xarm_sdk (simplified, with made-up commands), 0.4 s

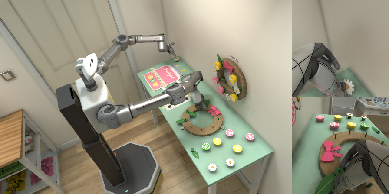R 729 -159 30, 42 -12 -90, -40 -92 -6, 8, tips 17 34 122, 18 69 124, 7 48 74, -11 44 65. L 815 482 89, 46 -11 -88, -24 -97 0, 21, tips 15 -24 122, 17 -77 123, 7 -47 80, -11 -43 71. Base. Camera 155 -1113 1301, 13 71 -70, 90 -37 -21
right.set_servo_cartesian([729.5, -159.4, 29.9, -175.9, -25.6, -25.2])
right.set_gripper_position(68)
right.move_thumb(16.9, 33.7, 122.1)
right.move_index(17.9, 69.1, 124.0)
right.move_middle(6.9, 47.5, 73.6)
right.move_ring(-10.6, 44.3, 65.1)
left.set_servo_cartesian([815.1, 481.6, 89.5, 179.9, -28.0, -13.7])
left.set_gripper_position(173)
left.move_thumb(15.4, -24.5, 121.9)
left.move_index(17.2, -76.6, 123.3)
left.move_middle(7.1, -46.9, 80.0)
left.move_ring(-10.9, -43.3, 71.3)
base.move(0.0, 0.0, 0.0)

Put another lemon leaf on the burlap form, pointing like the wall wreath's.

right.set_servo_cartesian([729.7, -159.4, 27.2, -175.9, -25.6, -25.1])
right.set_gripper_position(44)
right.move_thumb(16.9, 35.5, 120.8)
right.move_index(18.4, 65.9, 122.6)
right.move_middle(6.9, 47.5, 73.8)
right.move_ring(-10.6, 44.2, 65.2)
left.set_servo_cartesian([815.0, 481.4, 89.7, 180.0, -28.0, -13.7])
left.move_thumb(15.4, -25.0, 121.9)
left.move_index(17.0, -76.7, 123.2)
left.move_middle(7.1, -47.0, 80.1)
left.move_ring(-10.9, -43.2, 71.4)
base.move(0.1, 0.2, 0.0)
